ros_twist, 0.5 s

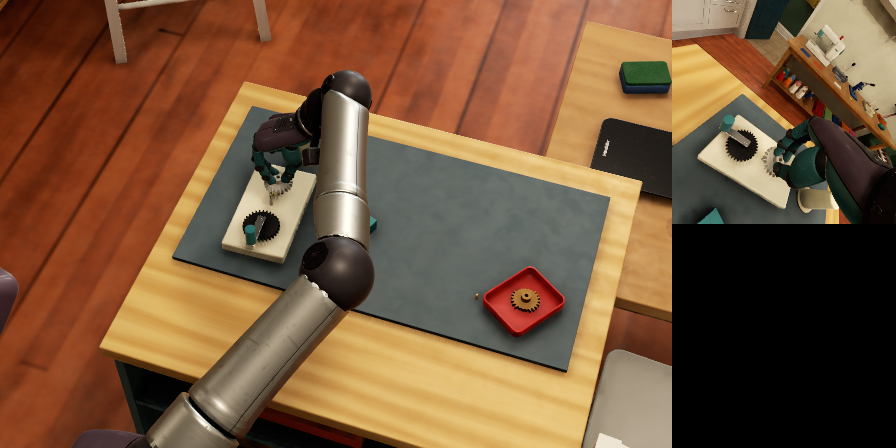R 653 79 111, 1 0 -100, -10 99 0, 5, tips 15 35 124, 24 56 125, 6 55 125, -10 43 56, -22 42 51. Base. Camera -435 -430 1555, 57 21 -80, 35 -94 0

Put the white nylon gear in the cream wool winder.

twist: {linear: {x: -0.004, y: 0.008, z: -0.026}, angular: {x: 0.00, y: 0.02, z: 0.08}}
gripper: {position: 0.000}
thumb: {thumb_x: 0.000, thumb_y: 0.000, thumb_z: 0.000}
index: {index_x: 0.000, index_y: 0.000, index_z: 0.000}
middle: {middle_x: 0.000, middle_y: 0.000, middle_z: 0.000}
ring: {ring_x: 0.000, ring_y: 0.000, ring_z: 0.000}
little: {little_x: 0.000, little_y: 0.000, little_z: 0.000}
cmd_vel: {linear: {x: 0.000, y: 0.000}, angular: {z: 0.000}}
